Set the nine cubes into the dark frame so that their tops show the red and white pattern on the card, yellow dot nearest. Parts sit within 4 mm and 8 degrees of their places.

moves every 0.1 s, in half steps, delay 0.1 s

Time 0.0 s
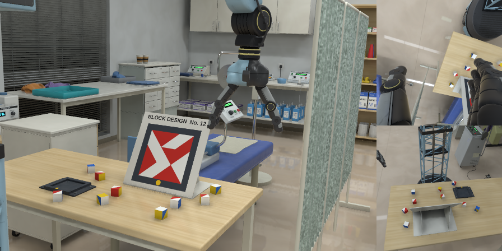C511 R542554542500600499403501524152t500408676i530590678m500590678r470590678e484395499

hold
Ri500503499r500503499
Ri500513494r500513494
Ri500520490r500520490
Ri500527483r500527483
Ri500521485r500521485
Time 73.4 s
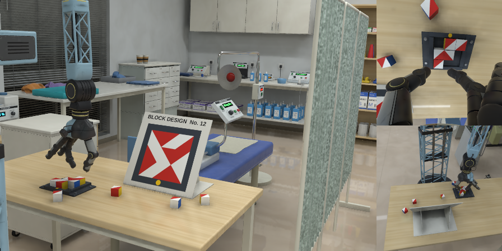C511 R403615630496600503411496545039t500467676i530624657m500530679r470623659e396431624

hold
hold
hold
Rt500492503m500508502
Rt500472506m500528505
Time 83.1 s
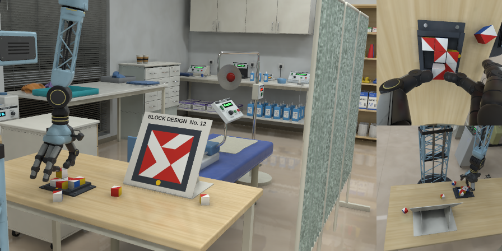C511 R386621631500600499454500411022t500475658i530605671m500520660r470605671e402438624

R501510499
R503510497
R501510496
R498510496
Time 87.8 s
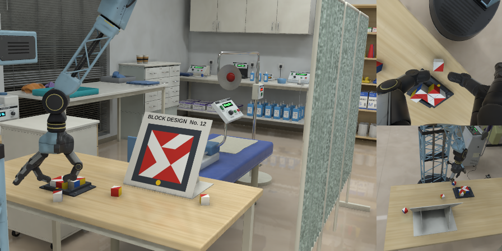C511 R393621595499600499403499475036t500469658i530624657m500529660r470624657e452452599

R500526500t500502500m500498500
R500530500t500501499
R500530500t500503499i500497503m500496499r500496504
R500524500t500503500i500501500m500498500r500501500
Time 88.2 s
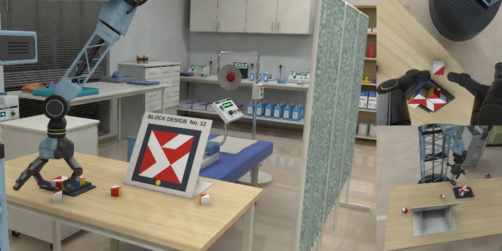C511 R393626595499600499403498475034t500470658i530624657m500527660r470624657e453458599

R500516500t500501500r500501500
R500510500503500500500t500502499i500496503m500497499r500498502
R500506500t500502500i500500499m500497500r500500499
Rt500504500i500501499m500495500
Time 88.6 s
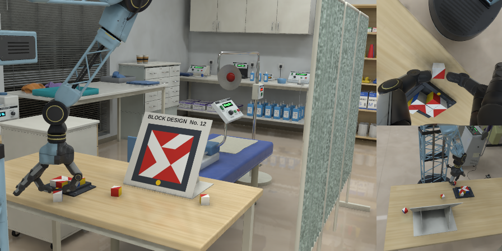C511 R393630595499600500403499475030t500472658i530624658m500525660r470624658e454462599

Rm500496501
Rt500504500m500496500
Rt500504500m500495500
Rt500500499m500498499
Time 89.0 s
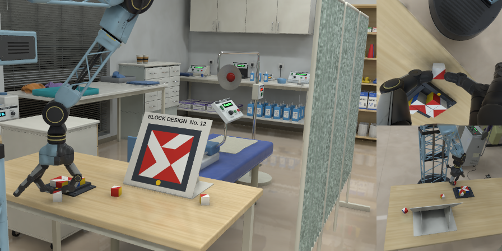C511 R393631595499600500403499475022t500475658i530625657m500521660r470620661e454463598

R500496500t500501498i500494505m500496497r500502498
R500488500i500493506m500496497r500499501
R500468503500498500500t500503499i500492506m500495498r500498502
R502450507500494500500i500492506r500498502
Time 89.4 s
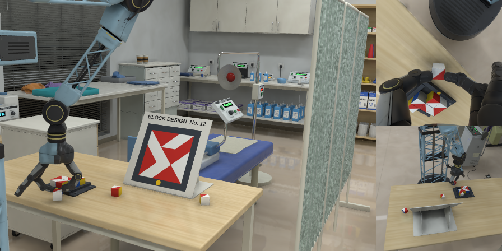C511 R393629595499600500403499475022t500474658i530620660m500520660r470617663e454462598

R503442517500480500500i500492506e458416524
R505446527500466500500i500493505r500498502
R508462541499450499500i500492505
R510480551499438499500
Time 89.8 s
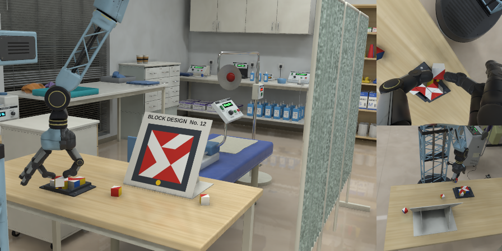C511 R393617600499600500410499457022t500474658i530610668m500520660r470614666e447446602

R510492556500432500500
R510500556499434501500r500499501
R510508545499444499500
R508514535499458499500
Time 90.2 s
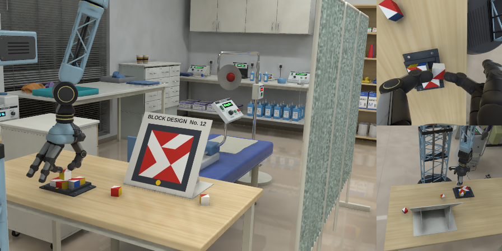C511 R396616611498600499440498420022t500474658i530606671m500520660r470614666e425435614

R505518521500476500500
R503516508501490499500
R501512501501496499500
R499506501
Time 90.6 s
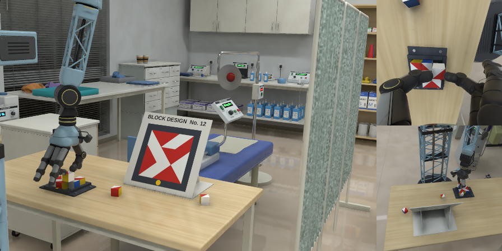C511 R397619615499600499454499411022t500474658i530606671m500520660r470613667e416436619

hold
hold
hold
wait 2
R500502500
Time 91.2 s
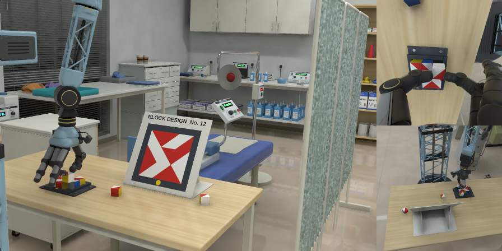C511 R396620615499600499454499411022t500474658i530606671m500520660r470613667e416437619

R500506497503500500500
R500510497503502500500
R501510499
R501510501
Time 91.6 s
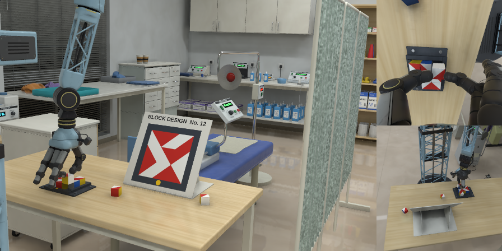C511 R396621615499600500454500411022t500474658i530606671m500520660r470613667e419439618

R499510501
R499510501
R499510501
R499510504
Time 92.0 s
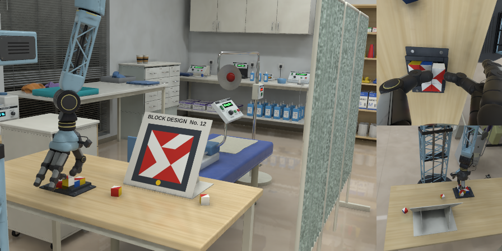C511 R396624615499600500454500411022t500474658i530606671m500520660r470613667e420441618

R499508507
R499508504
R499510501
R500510500
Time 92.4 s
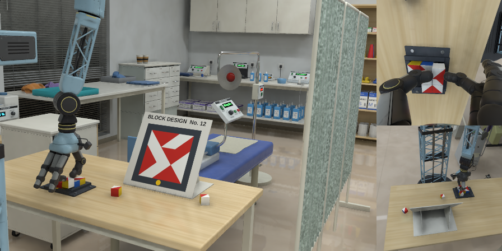C511 R396625616499600500454500411022t500474658i530606671m500520660r470613667e419443619

R500510500
R500508500
hold
hold
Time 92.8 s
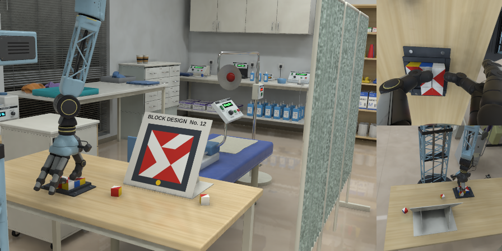C511 R396628616499600500454500411022t500474658i530606671m500520660r470613667e420445620

hold
R500502500t500502499m500498499
Rt500499500m500499500
R500502500m500501500
hold
Rt500498500m500502500
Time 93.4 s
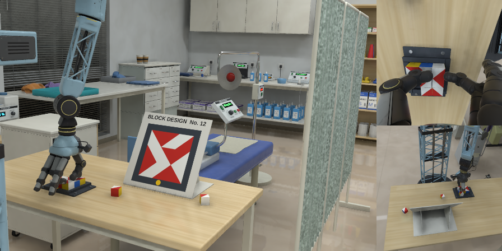C511 R396628616499600500454500411022t500474658i530606671m500520660r470613667e420446620

Rm500502500
Rt500494501i500501499m500506500r500501499
Rt500493500i500510494m500507500r500506495
Rt500494501i500513491m500506500r500508493
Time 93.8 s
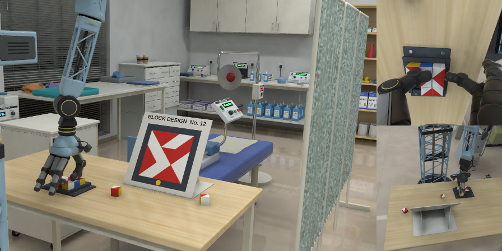C511 R396628616500600500454500411030t500471658i530606670m500524660r470613667e420446620

R500496500t500496500i500513491r500509493
R501492499t500498500i500509492r500506495
R501482499t500501500i500506495r500504496
R504472498t500502500
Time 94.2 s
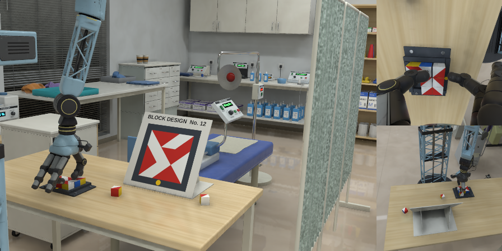C511 R396627616500600500454500411039t500467658i530621660m500529660r470623659e420445619

R514466497500504500500i500503498
R532468495500508500500
R562478490500514500500t500501500e537474472
R589490487500520500500r500501500e555484464
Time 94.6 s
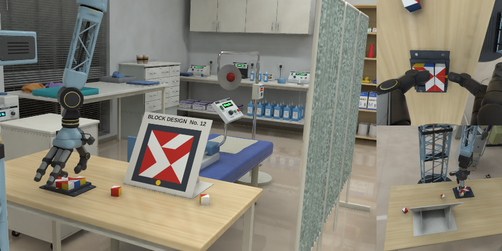C511 R401620615500600500450500413037t500468658i530625657m500529660r470624657e421438617

R608496484499524501500e569490455
R621498482499526501500e569492452
R627500482500528500500e562494454
R627500479500530500500e554496457
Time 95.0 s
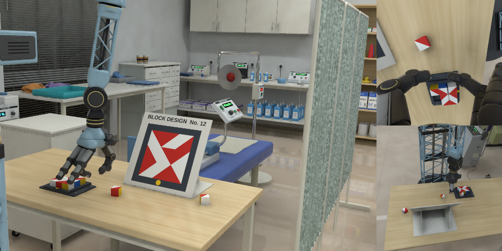C511 R425619612499600500435499424036t500469658i530625657m500529660r470625657e435435608

R628500480500530500500
R628500480500528500500
R628500480500528500500
R628500480500528500500
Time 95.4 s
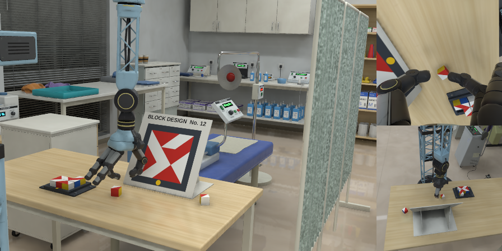C511 R452619608498600500420499440036t500469658i530625657m500529660r470625657e445435600

R627500482499528499500e521514487
R627500482499530499500e521522489
R627500479499530499500e518526492
R628500480500528497500e515530495
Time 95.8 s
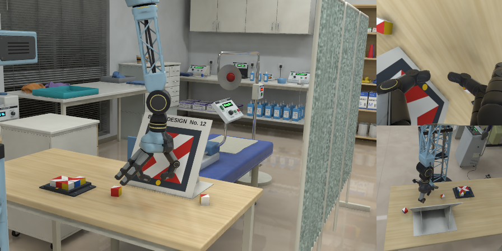C511 R480619604498600500409498459036t500469658i530625657m500529660r470625657e450438597

R628500480500528497500e520538494
R622502480500528500500
R611502484500524500500
R593504486500520497500
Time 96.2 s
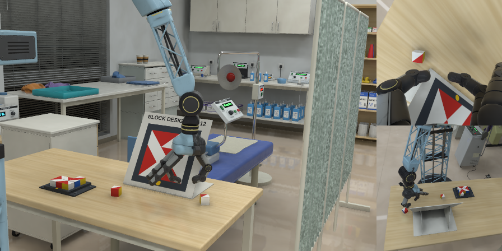C511 R506619600498600499402497479036t500469658i530625657m500529660r470625657e454447596

R566504488500514497500
R541504492500510497500
R520502497
R506502500
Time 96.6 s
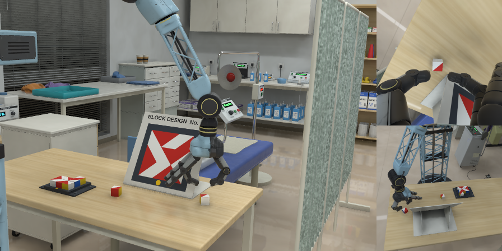C511 R519620598498600499401498488036t500469658i530625657m500529660r470625657e456454595

hold
hold
hold
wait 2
R500504500
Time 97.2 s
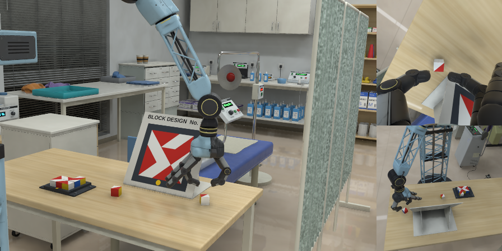C511 R519620598499600499401499488036t500469658i530625657m500529660r470625657e457455595

R500510500
R499520501
R499526501t500502500m500498500e510520493
R500530500t500501499e512522490
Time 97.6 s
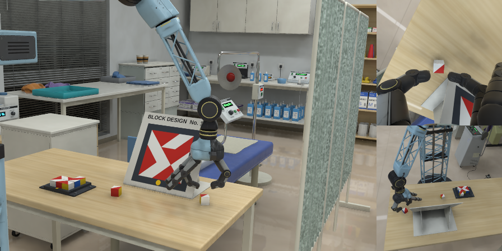C511 R519623598499600499401499488036t500469658i530625657m500529660r470625657e457457595

R501528499t500502499i500497502m500496499r500497502e507524496
R500524500t500503500i500499500m500497500r500500499
R499516501t500501500m500499500r500501499
R499510499t500502500i500497503m500497499r500501499
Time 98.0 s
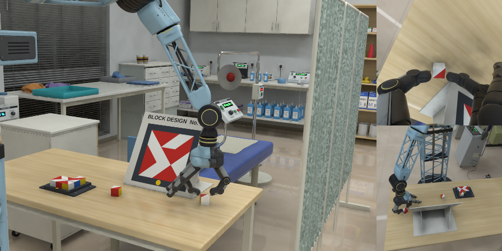C511 R519629598499600499401499488030t500471658i530623658m500525660r470620661e458462594

R499506499i500502499m500497500r500505496
Rt500504500m500495500
Rt500505500m500496501
R500500500m500495500
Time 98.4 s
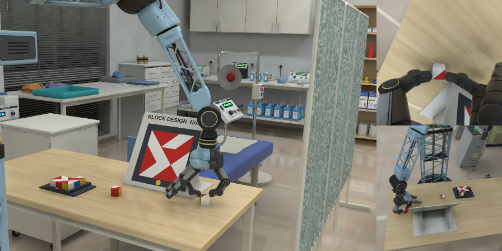C511 R519630598499600499401499488024t500473658i530625657m500521660r470622659e459463594

Rt500504500m500495500
Rt500500499i500499501m500497498
R500496500t500501498i500496504m500496497r500498502
R499488499i500493506m500496497r500495504
R496468502t500504498i500493506m500495498r500494505
